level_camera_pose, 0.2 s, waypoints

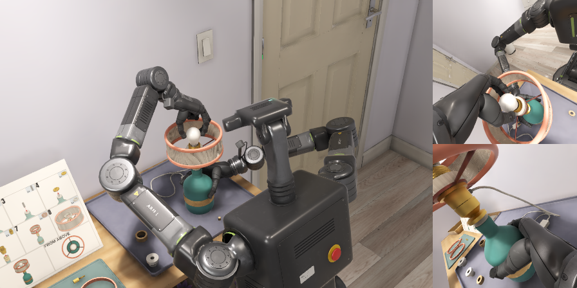R -102 1075 1252, -55 34 -76, -81 -1 58, 95, tips 16 -9 123, 21 104 124, 4 98 126, -13 99 122, -28 106 100. L -98 854 1257, 0 100 0, -94 0 -33, 41, tips 15 -16 124, 24 -72 126, 6 -72 125, -9 -41 58, -22 -41 52. Base. Camera 1910, -2 58 81, 100 3 0
R474769563445534424419499558095t500500500i500500500m500500500r500500500l500500500 L475713564500600500406500467041t500500500i500500500m500500500r500500500l500500500 B500500500

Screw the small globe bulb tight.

R474769563445534424418499558080t499503500i500497501m500494500r500497500 L475714564500600500406500466046t500504500i500496500m500496500r500499500l501500500
